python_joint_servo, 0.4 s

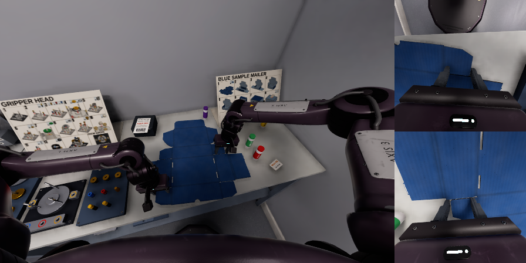R joints 96 28 -121 87 -57 10 143, 517 -129 15, 0 9 -100, -13 99 9, 49. L joints 73 55 -98 130 -74 -21 168, 314 159 15, 2 -9 -100, -11 99 -9, 50. Torso joints 759. Base. Head 0 49. Camera 135 2 617, 66 0 -76, 0 -100 0
right.servo_j([1.684, 0.482, -2.117, 1.522, -0.999, 0.168, 2.497])
right.gripper.move(0.049)
left.servo_j([1.277, 0.957, -1.710, 2.262, -1.283, -0.366, 2.929])
left.gripper.move(0.050)
torso.move(0.759)
base.move(0.000, 0.000, 0.000)
head.move(0.001, 0.852)

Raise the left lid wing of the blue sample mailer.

right.servo_j([1.672, 0.594, -2.107, 1.621, -1.000, 0.110, 2.592])
right.gripper.move(0.050)
left.servo_j([1.290, 0.932, -1.716, 2.203, -1.270, -0.330, 2.792])
torso.move(0.760)
head.move(-0.001, 0.850)
